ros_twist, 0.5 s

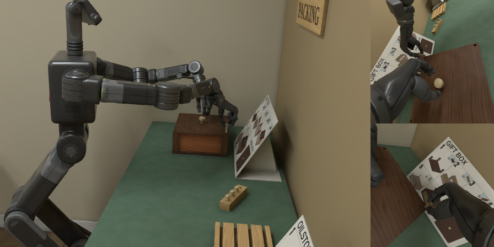R 657 32 158, 2 5 -100, 97 23 3, 8, tips 16 36 124, 24 60 125, 7 57 125, -10 43 56, -22 42 51. L 576 200 170, 2 -2 -100, -28 96 -2, 51, tips 15 -14 125, 24 -79 126, 6 -80 126, -10 -41 66, -22 -39 59. Base. Camera 157 -1709 766, 16 93 -32, 99 -16 3

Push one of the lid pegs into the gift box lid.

right_twist: {linear: {x: -0.001, y: 0.001, z: -0.022}, angular: {x: 0.00, y: 0.00, z: 0.00}}
right_gripper: {position: 0.000}
right_thumb: {thumb_x: 0.000, thumb_y: 0.000, thumb_z: 0.000}
right_index: {index_x: 0.000, index_y: 0.000, index_z: 0.000}
right_middle: {middle_x: 0.000, middle_y: 0.000, middle_z: 0.000}
right_ring: {ring_x: 0.000, ring_y: 0.000, ring_z: 0.000}
right_little: {little_x: 0.000, little_y: 0.000, little_z: 0.000}
left_twist: {linear: {x: 0.000, y: 0.000, z: 0.000}, angular: {x: 0.00, y: 0.00, z: 0.00}}
left_gripper: {position: 0.051}
left_thumb: {thumb_x: 0.000, thumb_y: 0.000, thumb_z: 0.000}
left_index: {index_x: 0.000, index_y: 0.000, index_z: 0.000}
left_middle: {middle_x: 0.000, middle_y: 0.000, middle_z: 0.000}
left_ring: {ring_x: 0.000, ring_y: 0.000, ring_z: 0.000}
left_little: {little_x: 0.000, little_y: 0.000, little_z: 0.000}
cmd_vel: {linear: {x: 0.000, y: 0.000}, angular: {z: 0.000}}
